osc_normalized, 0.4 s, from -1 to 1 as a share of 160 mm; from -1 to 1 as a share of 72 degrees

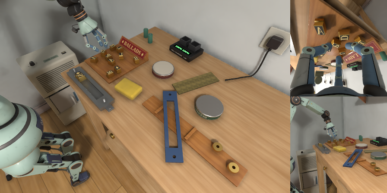R 508 53 1074, 27 -31 -91, 96 20 21, 40, tips 0 -28 147, 25 14 147, -24 14 146. Base. Camera 270 -696 1577, 36 52 -78, 82 -57 0

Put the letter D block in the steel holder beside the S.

[0.090, 0.058, -0.095, -0.013, -0.001, 0.030, 0.44, 0.000, 0.000, 0.000, 0.000, 0.000, 0.000, 0.000, 0.000, 0.000, 0.000, 0.000, 0.000]
